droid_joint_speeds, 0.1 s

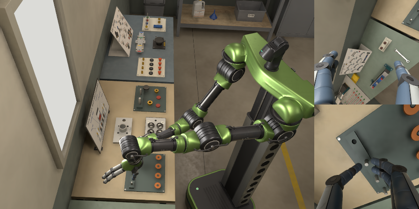R joints -10 29 63 -35 -72 -117, 683 -172 922, 0 0 -100, -67 74 0, 20, tips 0 -19 146, 12 18 147, -12 18 146. L joints -4 93 12 3 -115 4, 846 160 1351, 49 -4 -87, -87 -1 -49, 126, tips 0 75 145, 12 -74 147, -12 -74 147. Torso joints 737. Base. Camera 972 828 2561, -27 -63 -73, -93 35 4

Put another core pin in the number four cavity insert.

[0.00, 0.02, -0.19, -0.04, 0.14, 0.10, 0.83, 0.000, 0.000, 0.000, 0.000, 0.000, 0.000, 0.000, 0.000, 0.000, 0.00, 0.00, 0.00, 0.00, 0.00, 0.00, 0.00, 0.000, 0.000, 0.000, 0.000, 0.000, 0.000, 0.000, 0.000, 0.000, 0.000, 0.000, 0.000, 0.00]
